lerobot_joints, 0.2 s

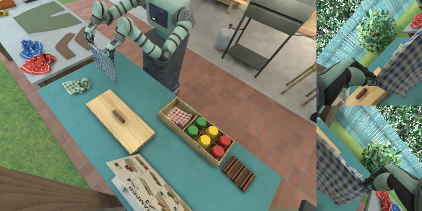R joints 68 31 -25 96 68 -120 83, 621 -122 1038, 15 0 -99, 99 0 15, 0, tips 11 36 105, 21 40 105, 2 43 107. L joints 69 22 -22 93 62 -124 82, 623 93 1038, 14 0 -99, -99 0 -14, 0, tips 14 -34 106, 22 -41 105, 4 -40 105. Torso joints 220. Base. Camera 1006 773 1646, -45 -33 -83, -68 73 7
{"right_j1.pos": 68.5, "right_j2.pos": 30.7, "right_j3.pos": -25.4, "right_j4.pos": 96.1, "right_j5.pos": 67.7, "right_j6.pos": -120.2, "right_j7.pos": 83.2, "right_grip.pos": 0, "right_thumb_x.pos": 11.4, "right_thumb_y.pos": 35.9, "right_thumb_z.pos": 105.5, "right_index_x.pos": 21.4, "right_index_y.pos": 39.7, "right_index_z.pos": 104.8, "right_middle_x.pos": 2.3, "right_middle_y.pos": 42.7, "right_middle_z.pos": 106.8, "left_j1.pos": 68.6, "left_j2.pos": 22.2, "left_j3.pos": -21.6, "left_j4.pos": 93.3, "left_j5.pos": 62.3, "left_j6.pos": -124.1, "left_j7.pos": 81.7, "left_grip.pos": 0, "left_thumb_x.pos": 14.0, "left_thumb_y.pos": -33.8, "left_thumb_z.pos": 106.1, "left_index_x.pos": 21.7, "left_index_y.pos": -41.4, "left_index_z.pos": 105.4, "left_middle_x.pos": 4.3, "left_middle_y.pos": -39.5, "left_middle_z.pos": 105.4, "t1.pos": 219.9, "forward.pos": 0.0, "left.pos": 0.0, "turn_left.pos": 0.0}

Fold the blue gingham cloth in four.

{"right_j1.pos": 68.8, "right_j2.pos": 30.7, "right_j3.pos": -25.2, "right_j4.pos": 95.9, "right_j5.pos": 67.9, "right_j6.pos": -120.4, "right_j7.pos": 83.1, "right_grip.pos": 0, "right_thumb_x.pos": 13.8, "right_thumb_y.pos": 53.6, "right_thumb_z.pos": 99.3, "right_index_x.pos": 16.9, "right_index_y.pos": 31.3, "right_index_z.pos": 100.6, "right_middle_x.pos": 3.4, "right_middle_y.pos": 36.0, "right_middle_z.pos": 102.7, "left_j1.pos": 69.1, "left_j2.pos": 22.2, "left_j3.pos": -21.5, "left_j4.pos": 92.9, "left_j5.pos": 62.3, "left_j6.pos": -124.1, "left_j7.pos": 81.5, "left_grip.pos": 0, "left_thumb_x.pos": 13.8, "left_thumb_y.pos": -53.3, "left_thumb_z.pos": 99.1, "left_index_x.pos": 16.6, "left_index_y.pos": -30.2, "left_index_z.pos": 100.9, "left_middle_x.pos": 4.3, "left_middle_y.pos": -34.5, "left_middle_z.pos": 102.7, "t1.pos": 219.9, "forward.pos": 0.0, "left.pos": 0.0, "turn_left.pos": 0.0}
